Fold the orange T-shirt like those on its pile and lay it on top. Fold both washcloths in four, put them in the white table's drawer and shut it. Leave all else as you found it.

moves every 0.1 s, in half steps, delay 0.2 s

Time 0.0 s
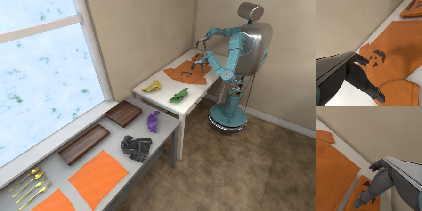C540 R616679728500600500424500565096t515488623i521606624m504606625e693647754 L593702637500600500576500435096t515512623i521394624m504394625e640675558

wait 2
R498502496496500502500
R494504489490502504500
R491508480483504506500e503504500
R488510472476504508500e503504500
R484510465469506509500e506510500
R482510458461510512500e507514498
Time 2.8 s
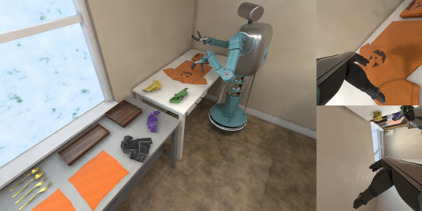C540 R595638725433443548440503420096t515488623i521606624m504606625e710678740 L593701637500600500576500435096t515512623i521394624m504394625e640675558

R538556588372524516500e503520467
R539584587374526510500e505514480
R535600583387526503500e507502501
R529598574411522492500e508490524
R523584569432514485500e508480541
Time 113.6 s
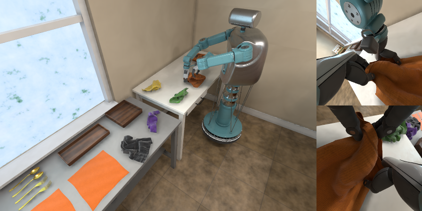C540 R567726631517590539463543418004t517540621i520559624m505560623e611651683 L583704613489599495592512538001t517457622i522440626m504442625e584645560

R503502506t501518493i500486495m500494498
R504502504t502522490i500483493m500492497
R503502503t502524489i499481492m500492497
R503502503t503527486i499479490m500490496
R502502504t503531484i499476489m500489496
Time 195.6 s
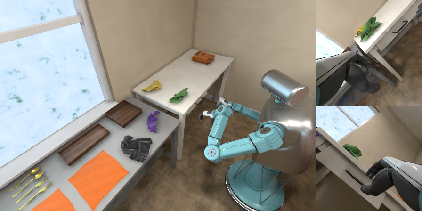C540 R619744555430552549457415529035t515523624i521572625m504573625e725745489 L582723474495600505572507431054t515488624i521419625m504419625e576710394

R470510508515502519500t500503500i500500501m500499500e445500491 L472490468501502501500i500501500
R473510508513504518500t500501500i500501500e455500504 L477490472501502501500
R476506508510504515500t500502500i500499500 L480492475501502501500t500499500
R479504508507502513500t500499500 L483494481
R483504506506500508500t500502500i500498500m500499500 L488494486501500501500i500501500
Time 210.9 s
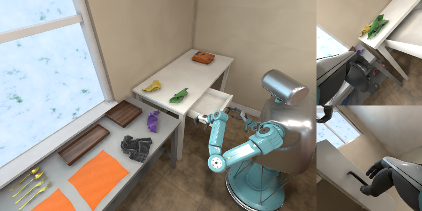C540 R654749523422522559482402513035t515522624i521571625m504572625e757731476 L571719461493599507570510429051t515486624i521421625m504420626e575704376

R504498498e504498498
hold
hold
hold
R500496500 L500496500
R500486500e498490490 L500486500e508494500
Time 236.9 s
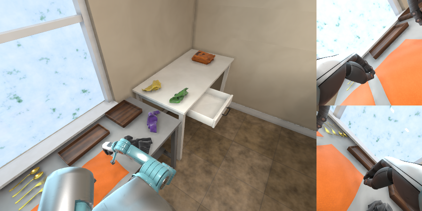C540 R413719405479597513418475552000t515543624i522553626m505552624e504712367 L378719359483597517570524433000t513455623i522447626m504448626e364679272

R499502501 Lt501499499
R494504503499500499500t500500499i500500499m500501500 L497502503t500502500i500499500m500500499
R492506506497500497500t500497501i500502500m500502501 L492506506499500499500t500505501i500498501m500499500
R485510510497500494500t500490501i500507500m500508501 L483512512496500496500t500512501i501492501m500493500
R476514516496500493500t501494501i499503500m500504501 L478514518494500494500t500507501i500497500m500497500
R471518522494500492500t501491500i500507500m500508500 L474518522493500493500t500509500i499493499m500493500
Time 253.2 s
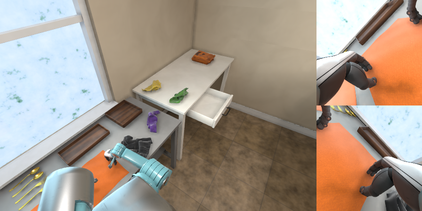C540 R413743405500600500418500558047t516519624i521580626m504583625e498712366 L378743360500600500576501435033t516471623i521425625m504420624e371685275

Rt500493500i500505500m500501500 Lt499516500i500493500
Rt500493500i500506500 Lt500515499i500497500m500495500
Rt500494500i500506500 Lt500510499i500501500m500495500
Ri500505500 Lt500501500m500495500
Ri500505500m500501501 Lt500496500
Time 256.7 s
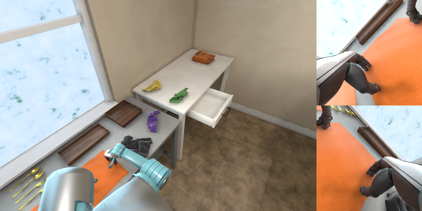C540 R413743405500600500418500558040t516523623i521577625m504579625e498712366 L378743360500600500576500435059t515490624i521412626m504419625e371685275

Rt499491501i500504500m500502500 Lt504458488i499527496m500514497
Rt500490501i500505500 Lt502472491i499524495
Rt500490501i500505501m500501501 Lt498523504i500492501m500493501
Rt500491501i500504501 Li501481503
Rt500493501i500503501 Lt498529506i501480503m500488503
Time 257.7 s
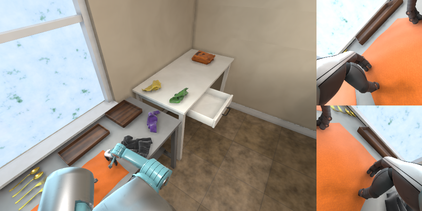C540 R413743405500600500418500558054t515511625i521581626m504579625e498712366 L378743360500600500576500435052t515486624i521417625m504420625e371685275

Rt500501499 Li499505500
Rt500502500 Li500505500
R500498500t499500500i500502500m500503500 L500498500t500502500i500501500m500497501
R501494499t499500500m500504500 L501494501i500499500
R501488499m500502500 L501490501t500501500
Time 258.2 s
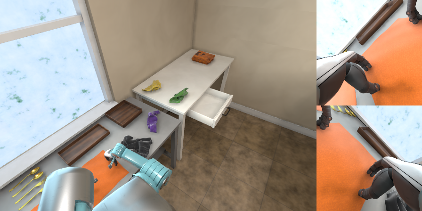C540 R413743405500600500418500558053t515512624i521580625m504580625e499712366 L378743360500600500576500435055t515489624i521419625m504419625e370685275

R501488499 L503488500t500499500m500501499
R499490499t500497500i500503500m500502500 L501490501t500501500i500497500m500498499
hold
Rt501495500i500505500m500505500 Lt500504500i500495500m500496500
R500500500501500499500 L500500500499498501500m500497500
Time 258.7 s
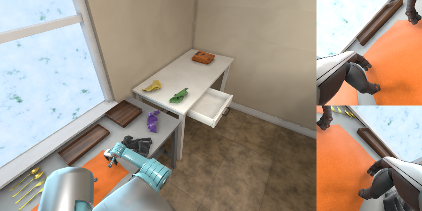C540 R413741405500600500418500558057t515511624i521583625m504583625e498712366 L378741360500600500576500435058t515490624i521417625m504417625e370684276

R500500500501502499500t500496500i500504500m500504500 Lt500505500i500496500m500496500
R500500500501502499500t500496500i500503500m500503500 Lt500504500i500496500m500496500
R501500499501502499500t500495500i500504500m500504500 L500500500497498500500t500504500i500496500m500496500
R501500499501502499500t500495500i500504500m500504500 Lt500504500i500496500m500496500
R500502500501502499500t500496500i500504500m500504500 L501500501497498503500t500505500i500496500m500496500
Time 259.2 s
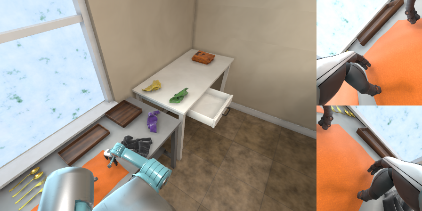C540 R413740405501600501419500559069t515505624i521589625m504589625e498712366 L378740360499600500576500436069t515495624i521411625m504411625e370684276

R500502500501502499500t500496500i500504500m500504500 Lt500505500i500496500m500496500
R500500500501502499500t500496500i500504500m500504500 L500500500499498501500t500504500i500496500m500496500
R500500500503502497500t500495500i500504500m500505500 L500500500499498501500t500504500i500496500m500496500
Rt500496500i500504500m500504500 L500500500499498501500t500504500i500495500m500495500
R499500499501502499500t500496500i500504500m500504500 L500502500496498502500t500504500i500496500m500496500
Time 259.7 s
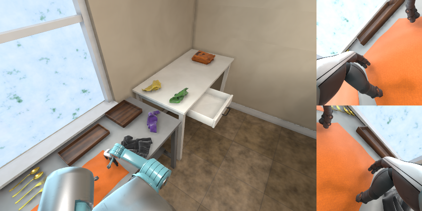C540 R413740405502600502420500560082t515498624i521595625m504595625e497713366 L378740360498600497578500437082t515502624i521405625m504405625e371684278

R499500499501502499500t500496500i500504500m500504500 Lt500504500i500496500m500495500
Rt500496500i500504500m500505500 Lt500504500i500497500m500496500
Rt500497499i500503499m500504500 L500500500t500504499i500497499m500495500
R500502500501500499500t500497499i500503499m500504500 L500500500499498501500t501503499i500497499m500496500
hold
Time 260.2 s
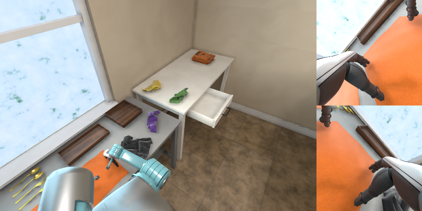C540 R413740405503600504421500561096t515491624i522603625m504602625e497713366 L379741360497600495578499438096t515509624i522397625m504398625e372684279

R500506500 L500504500
R500508500 L500510500
R500512500 L500514500
R500512500 L500512500
R500512500 L500510500
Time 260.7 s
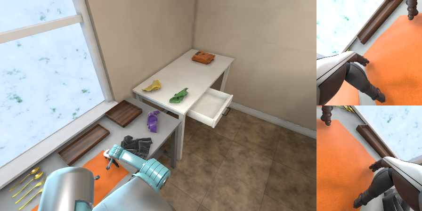C540 R413741405504600505421500561096t515488623i522606624m504606625e497713365 L378741360496600495579500439096t516512623i522394624m504394625e373684279

L500506500
hold
R500504500 L500504500
Rt500502501i500498501m501498500 Lt499498501i500502501m501502500
Lm501503500
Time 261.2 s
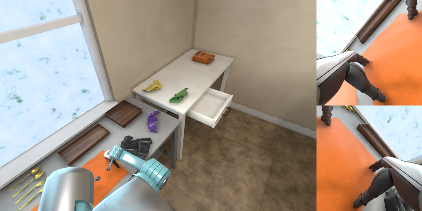C540 R413743405504600505421500561096t515488623i522606624m504606625e497713365 L378743360496600495579500439096t516512623i522394624m504394625e374685279

Rt500503501m500497500 L500504500t500497501m501504500
Rt500503501i500496501 Lt500497501i499504501m500503501
Rt500510502i499492502m500494501 Lt500486503i499511503m500508501
Rt500515503i499489502m500492501 Lt500478504i499515503m500511501
Rt500516503i499488502m500491501 Lt500478503i500516502m500511501
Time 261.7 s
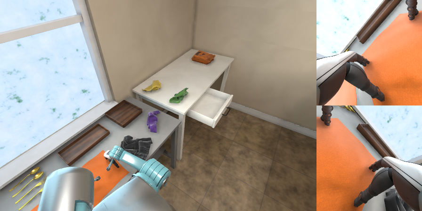C540 R413743405503600505421500561096t515491624i521602625m504605625e497713365 L378743360496600495579500439096t515509624i521398625m504394625e374685279

Rt501519502i500486501m500491500 Lt501478502i500516501m500509501
Rt501513501i500491501 Lt501487500i500509500
Rt501506500i500497500m500498500 Lt501496500i500501500m500501500
Rt501507499i500496499m500498500 Lt501497499i500502499m500501499
R501508501500502500500t501504499i500498499 L499510499500500500500t501499499i500500499m500500499
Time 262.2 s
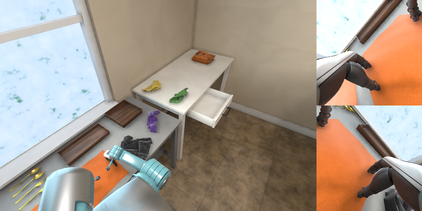C540 R413743404504600505421500561067t515509627i520588627m504593625e497713365 L379742360496600495579500439061t514487628i520414628m504408626e374685279

Rt501513499i500491500m500495500 Lt502490498i500508499m500504499
R500508500500500500500t501511499i500495500 Li500506500m500504500
Rt501509499i500494500m500496500 Lt502489498i500507499m500505500
Rt501501499i500500499m500499500 Lt501498499i500501499m500502500
Rt501499499 Lt500503500i500500499
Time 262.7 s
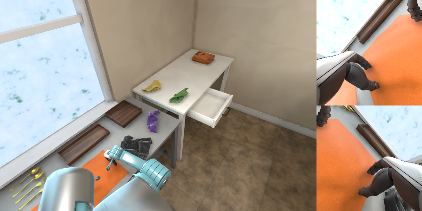C540 R413743404503600505421500561056t515515626i520583627m504589625e497713365 L379743361497600496579500438052t515482626i520418627m504412625e373685279

Rt500494500i501504500m500502500 Lt500509500i501495500m500498500
Rt500488500i501507500m500503500 Lt500515500i501492500m500496500
Rt500487500i501508500 Lt500517499i501491499m500496500
Rt501488499i500507499 L499508499t500514499i500491499
Rt501491499i500505499 Lt500510499i500492499
Rt500497499i500505499 Lt500505500i500494500
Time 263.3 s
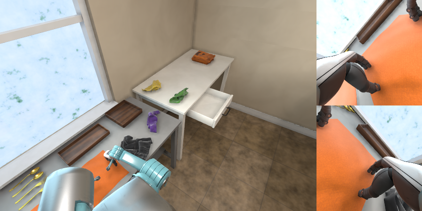C540 R413743405503600505421500561066t515508625i521588626m504590625e497713365 L379743360496600496579500438065t515492625i521414626m504410625e373685279

Rt500501500 Lt500499500
Rt500503500i500499500m500498500 Lt500495500i500502500m500501500
Rt500507501i500495501 Lt500489501i500508501m500503500
Rt501519501i500487501m500494500 Lt501478500i500517501m500508500
Rt501529498i500480500m500490499 Lt501471498i500521499m500510499
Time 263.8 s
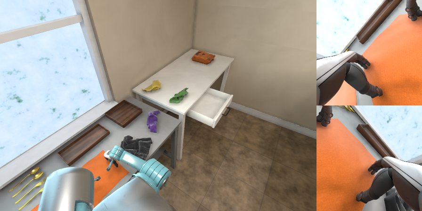C540 R413743404503600505421499561076t515501624i521593625m504591625e497713364 L379743360496600496579500438076t515499624i521406625m504410625e374685279

Rt501526497 Lt501480498i500514499m500506499
Rt501513498i500493499m500497500 Lt500497499i500503499m500500501
Rt499488501i500503500m500499501 Lt500509501i500495501m500496501
Rt499479502i500511500m500505501 Lt499515501i500493501m500499501
Rt499487501i500507500m500501500 Lt499514501i500493501
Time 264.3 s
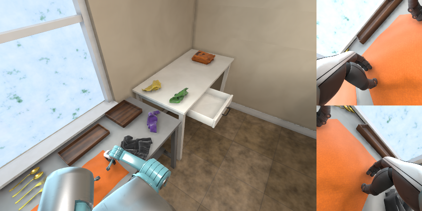C540 R413743405503600505421499561035t516529623i521576625m504581624e497713365 L378743361496600496579501439037t516474623i521424625m504418624e373685279

Rt500486500i500511499m500505500 Lt499517500i501488500m500497500
Rt500488499i500508499 Lt500514500i501486500
Rt500488499 Lt500507500i501487500
Ri500499501 Lt500499500i501491499
Rt500498500i500496501 Lt500496500
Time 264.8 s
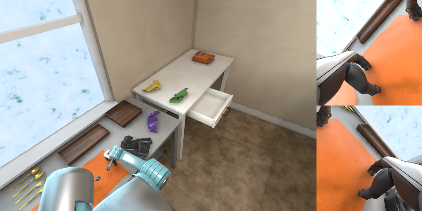C540 R413743405503600505421500561063t515509624i521589625m504586625e497713365 L379743360496600496579501438066t515496624i521415625m504414625e373685279

Rt500503501 Lt500496500
Rt500505501i500495500 Lt501491501i499506501m500502500
Lt501482500i499514501m500505500
Rt501508500i500495500m500498499 Lt501475498i499518500m500508499
Rt501516499i500491500m500495499 Lt501480498m500505499
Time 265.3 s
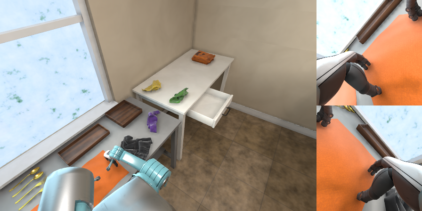C540 R413743405503600505421499561070t515503624i521589625m504587625e497713365 L379743360496600496579500438070t515496624i522408625m504414625e374685279

Rt501522499i500487500m500493500 Lt501494499i500506500m500501500
Rt501514499i500491500m500497500 Lt499512501i500498500m500499501
Rt500502500i500497500m500501500 Lt499519501i500491500m500494501
Rt500492501i500502500m500503500 Lt499516501i501489500m500494501
Rt499490501m500500501 Lt500513500i501489500m500495500
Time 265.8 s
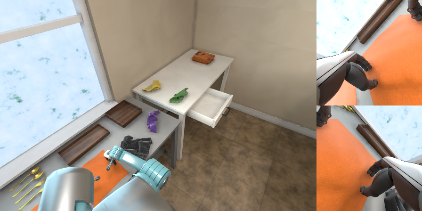C540 R413743405503600505421499561043t516522624i521579625m504581625e497713365 L378743361496600496579501439042t516478624i521421625m504419625e373685279

Rt500484500i500508500m500504500 Lt500509500
R499502501500500500500t500483500i500509500m500504500 L499500501500500500500t501507500
Rt500485500i501509500 L499500501t500501500
Rt500495500i501506500 Lt500497500i500499500
R500500500t500502500 Li500503500
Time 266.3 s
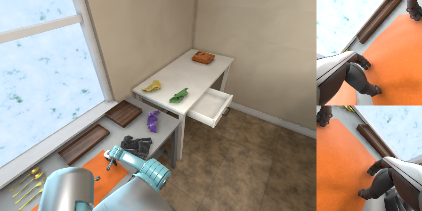C540 R413743404503600505421499561063t515508624i521585625m504586625e497713365 L379743360496600496579501438070t515496624i521410625m504413625e373685279

Rt500505500 Li500504500
R500500500499500501500t500502500i500503500m500503500 L500500500501500499500t500501500i500501500m500497500
R501498501496500502500i500501500 L499500499503500497500
R501496501494500503500i499498500 L500500497504500496500m500498500
R501496501493500504500 L500498497506500494500
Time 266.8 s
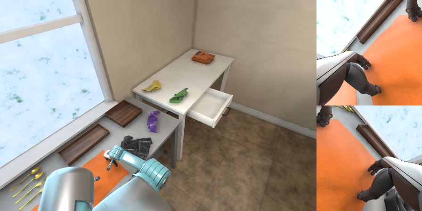C540 R413743405502600504421499561070t515505624i522592625m504588625e497713365 L379743361497600497579500438068t515494624i522412625m504412625e373685279

R501498501494500503500 L499498499504500496500
Ri500499500
hold
Rt500501500i500498500m500498500 Lt500499500i500501500m500501500
hold
Rt500502500i500498500 Lt500498500i500503500m500502500
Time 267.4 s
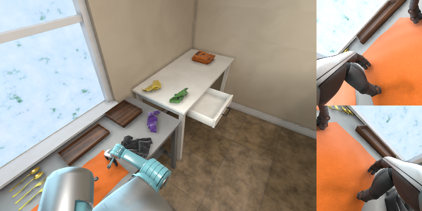C540 R413742405500600500421500562069t515505624i521588625m504589625e498713365 L379743360500600499579500438069t515495624i522411625m504411625e372686277

Rt500505500i500497500m500499500 Lt500495500i499504500
Rt500502500i500498500m500498500 Lt500498500i500502500
Rt500505500i500497500 Lt500495500i500504500m500502500
Rt500512500i500492500m500495500 Lt500489500i500508500m500505500
Rt500501500i500499500m500499500 Lt500498500i500502500m500504500
Rt500507500i500495500m500496500 Lt500494500i500504500m500503500
Rt500497500i500501500m500498500 Lt500503500i500498500m500502500
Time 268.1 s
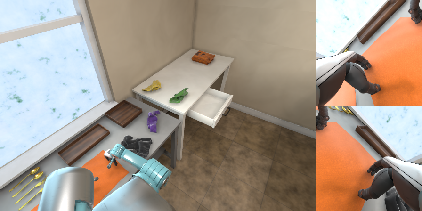C540 R413742405500600500421500562057t515512624i521583625m504585625e498713365 L379743360500600499579500438057t515488624i521418625m504414625e372686277

Rt500499500i500499500 Lt500501500i500501500m500502500
Rm500498500 Lm500502500
Rt500501500i500498500 Lt500499500i500502500m500502500
Rt500503500m500499500 Lt500497500m500501500
Rt500510499i500494500m500498500 Lt501491499i500505499m500503499
Rt500502500i500498500m500497500 Lt500499500i500501500m500501500
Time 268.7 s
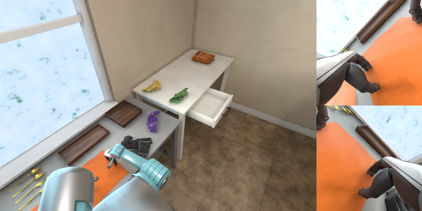C540 R413742405500600500421500562052t515514624i521580625m504581625e498713365 L379743360500600499579500438051t515486624i521420625m504419625e372686277

Rt500508499i500494499m500496499 Lt500492499i500506500m500504500
Rt500498500i501500500m500499500 Lt500501501i500500501m500501501
Rt500501500i500498500 Lt500498500i500501500m500501500
Rt500507499i500495499m500497500 Lt500490498i500506499m500504499
Rt500501500i500498500m500496500 Lt500499500i500502500m500503500
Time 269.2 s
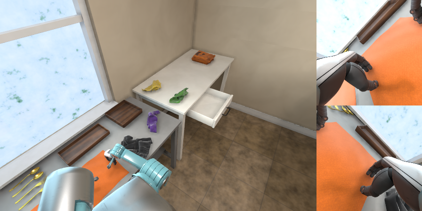C540 R413742405500600500421500562041t515520624i521575625m504578625e498713365 L379743360500600499579500438042t515480624i521425625m504422625e372686277

Rm500500501 Lt500500501m500501500
Rt500503500i500498500m500499500 Lt500497500i500503500m500502500
Rt500499500i500499500m500499500 Lt500501500i500501500m500503500
Rt500502500i500498500m500498500 Lt500495499i500504500
Rt501511498i500493499m500495499 Lt500503500i500499500
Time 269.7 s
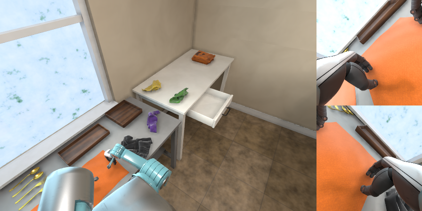C540 R413742405500600500421500562035t515524624i521571625m504576625e498713365 L379743360500600499579500438033t515475624i521429625m504426625e372686277

Rt500499500i500501500m500499500
Rt500496501m500498500
Ri500504501
hold
hold
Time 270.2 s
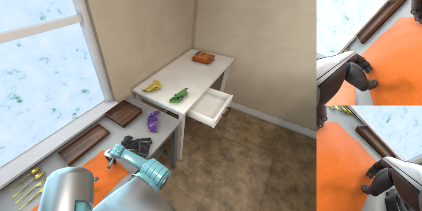C540 R413742405500600500421500562033t515524624i521571625m504572625e498713365 L379743360500600499579500438034t515477624i521428625m504428625e372686277

R500502500 L500502500
R500504500 L500504500
R501506499 L500504500
R501506499 L500504500
L501504499
R501504499 L503504497
R504504496t500499500 L504504496
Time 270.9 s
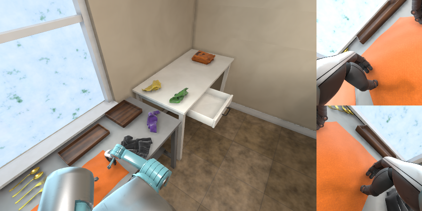C540 R413743405500600500421500561034t515522624i521572625m504572625e498713365 L378743360500600500579500438034t515478624i521429625m504428625e372686277

R507504496 L506504494t500501501i500500501
R510504493 L507504493
R510504493 L510504493
R511504491 L511506491i500503500
R513504493 L512506490
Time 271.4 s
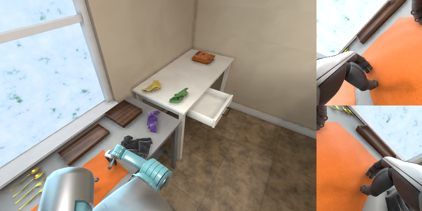C540 R414743404500600500421500562035t515522624i521572626m504572625e499713364 L379743360500600500579500438036t515478625i521426626m504428625e372686276

R513504493 L511506488i500504499
R511504491t499498500 L511506488t500500499
R511504491 L511506491
R511504491i500498499 L510504493
R510504493 L510504493
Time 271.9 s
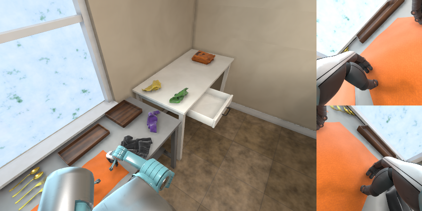C540 R417743402500600500421500561035t515522624i521572626m504572625e502714363 L382743357500600500579500438033t516477624i521429625m504428625e372687275

R508504494 L508504494
R506504497i500501500 L506504494
R504504498t500498501i500501501 L504504496
hold
Rt500497501
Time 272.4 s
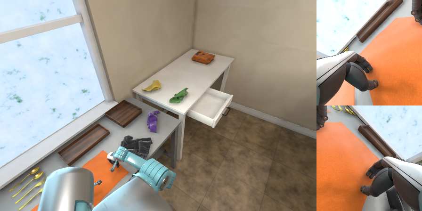C540 R419743400500600500421500562034t515522624i521571625m504572625e504714362 L384743356500600500579500439035t515478624i521428625m504428625e372688274

hold
Ri500501500
R501504499t501495500i500503500m500502500 Lt500502501i499500500m500498501
R501498499 L501498499i499499500m500498501
R501490499t501495500i500503500m500502500 L501490499t500503500i500497500m500497500
R500476500t500497500i500503500m500502500 L499478499
R500466500i500503500m500503500 L499466499e487482502
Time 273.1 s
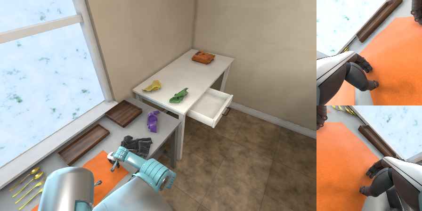C540 R419743400500600500421500561040t516518625i521574625m504573625e504714362 L384743356500600500579500439038t515480625i520428625m504426626e372688274

R500462500m500503500 L497462497t500502500i500497500m500498500e484480502
R500460500i500502500m500503500 L497460497t500502500i500497500m500498500e486482500
R497456500501500501500 L491456492501500501500t500502500m500498500e484484493
R493452499502500504500t500499500m500502500 L486452486503500503500t500503500i500498500m500498500e478482488
R487448493504500507500i500501500m500501500 L477446478506500506500e473480479
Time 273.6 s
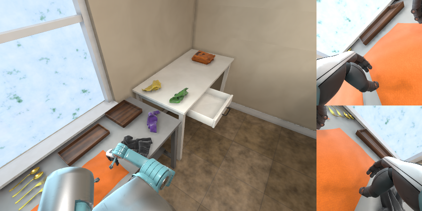C540 R419733400500600500421500562046t515516625i521577625m504577625e503713365 L384733355500600500579500438044t515483624i521423625m504423625e369684275

R481442491507500510500t500498500i500502500m500501500 L467440468507498510500t500502500i500498500m500498500e465478470
R477434486510498512500m500501500 L458434460509498514500e461474460
R474428486512498514500t500498500i500502500m500502500 L449430455510500515500t500502500i500498500m500498500e459470450
R470426485512500517500 L445428450512500517500e459468442
R466426484513500518500t500498500 L442428445513498518500t500502500i500498500e459466436
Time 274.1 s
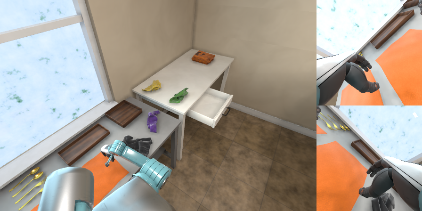C540 R414717398491599507421489561049t515515625i521579625m504579625e498712368 L375717347491599507579511439049t515485624i521421625m504421625e361679268

R464426482513498518500i500501500m500501500 L439426442513498518500i500499500m500499500
R466426484515498519500t500498500i500502500m500502500 L436426442513500518500t500502500i500498500m500498500
R467430482515500519500 L438430444515500519500i500499500
R467434482513500518500t500498500i500502500 L441434446513498518500i500498500
R468438484513498518500m500501500 L444440449512498517500i500499500m500499500e485464425
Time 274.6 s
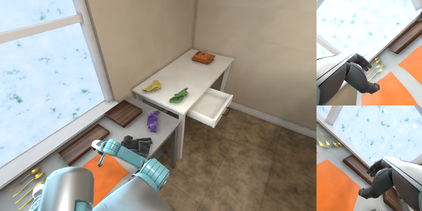C540 R405697394475595519424468557054t515512625i521581625m504581625e488710370 L358697333475595520575532442054t515488624i521419625m504419625e351670249

R471446487512498517500t500498500m500502500 L448444453512498517500t500502500i500498500m500498500
R476454488510500512500i500501500m500501500 L457454459510500515500i500499500
R480462489509500511500t500498500i500502500m500502500 L464464466509500511500i500498500
R484472493506500508500 L473474477506500508500i500499500m500499500
R490484496503500506500 L486484486503500506500
